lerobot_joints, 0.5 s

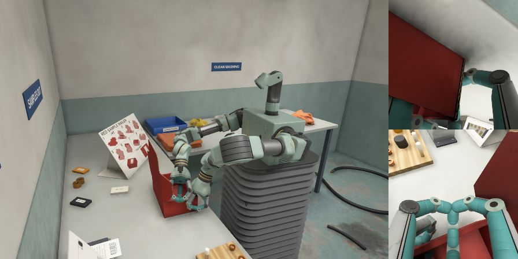R joints 71 16 -77 98 -131 58 -69, 524 147 96, 25 73 -63, 75 -56 -35, 0, tips 0 -11 133, 10 1 132, -2 1 132. L joints 105 22 -127 126 -144 78 -111, 459 109 20, 40 5 -91, -85 40 -35, 7, tips 0 10 128, 16 -7 133, -7 -1 126. Torso joints 295. Base. Camera 719 945 701, -29 -90 -33, -95 30 2
{"right_j1.pos": 70.5, "right_j2.pos": 15.8, "right_j3.pos": -76.6, "right_j4.pos": 97.8, "right_j5.pos": -130.6, "right_j6.pos": 58.1, "right_j7.pos": -69.2, "right_grip.pos": 0, "right_thumb_x.pos": 0.0, "right_thumb_y.pos": -10.5, "right_thumb_z.pos": 132.8, "right_index_x.pos": 9.7, "right_index_y.pos": 0.8, "right_index_z.pos": 131.6, "right_middle_x.pos": -1.7, "right_middle_y.pos": 0.6, "right_middle_z.pos": 131.9, "left_j1.pos": 105.2, "left_j2.pos": 21.6, "left_j3.pos": -127.4, "left_j4.pos": 125.7, "left_j5.pos": -143.9, "left_j6.pos": 78.2, "left_j7.pos": -111.3, "left_grip.pos": 5, "left_thumb_x.pos": 0.0, "left_thumb_y.pos": 10.2, "left_thumb_z.pos": 127.9, "left_index_x.pos": 15.6, "left_index_y.pos": -6.6, "left_index_z.pos": 132.9, "left_middle_x.pos": -6.6, "left_middle_y.pos": -1.5, "left_middle_z.pos": 126.1, "t1.pos": 294.8, "forward.pos": 0.0, "left.pos": 0.0, "turn_left.pos": 0.0}

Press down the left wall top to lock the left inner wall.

{"right_j1.pos": 71.6, "right_j2.pos": 16.2, "right_j3.pos": -74.6, "right_j4.pos": 99.3, "right_j5.pos": -129.3, "right_j6.pos": 58.3, "right_j7.pos": -68.2, "right_grip.pos": 1, "right_thumb_x.pos": 0.0, "right_thumb_y.pos": -9.9, "right_thumb_z.pos": 131.2, "right_index_x.pos": 7.7, "right_index_y.pos": 1.4, "right_index_z.pos": 130.3, "right_middle_x.pos": -4.6, "right_middle_y.pos": 5.1, "right_middle_z.pos": 130.8, "left_j1.pos": 105.3, "left_j2.pos": 21.4, "left_j3.pos": -127.5, "left_j4.pos": 126.2, "left_j5.pos": -144.3, "left_j6.pos": 78.7, "left_j7.pos": -110.8, "left_grip.pos": 0, "left_thumb_x.pos": 0.0, "left_thumb_y.pos": 2.0, "left_thumb_z.pos": 122.5, "left_index_x.pos": -7.4, "left_index_y.pos": 4.4, "left_index_z.pos": 112.9, "left_middle_x.pos": 4.3, "left_middle_y.pos": 2.6, "left_middle_z.pos": 117.1, "t1.pos": 294.2, "forward.pos": 0.1, "left.pos": 0.0, "turn_left.pos": 0.0}
